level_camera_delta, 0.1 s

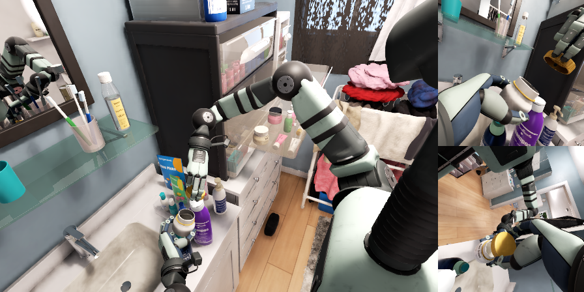R -98 475 432, -32 92 -23, 11 -21 -97, 46, tips 13 9 105, 20 69 105, 5 68 105, -9 35 47. L -142 574 388, 37 30 88, 86 24 -45, 56, tips 12 -6 105, 20 -74 105, 6 -74 105, -9 -36 46. Camera 774, -4 60 80, 100 7 0

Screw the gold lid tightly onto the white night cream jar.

R484524481508481509485t502532492i498483497m500484496r500500500 L500500500500500500485t503466493i499518499m500517497r500500500
